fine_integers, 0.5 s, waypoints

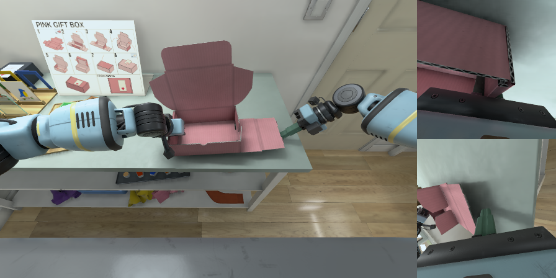R 558 -280 829, -1 63 -78, 0 -78 -63, 0. L 572 123 823, 51 -11 -86, 0 99 -12, 9. Base. Head 0 53. Camera 193 0 1287, 60 0 -80, 0 -100 0
55845,-28005,82939,-24583,-20,129,0,57187,12347,82255,-411,26072,-1590,888,0,0,0,-12,9252

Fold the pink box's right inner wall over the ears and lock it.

55848,-26005,82939,-24263,-71,133,36,57187,12347,81855,-453,25974,-1741,649,-3,-24,0,-19,9250
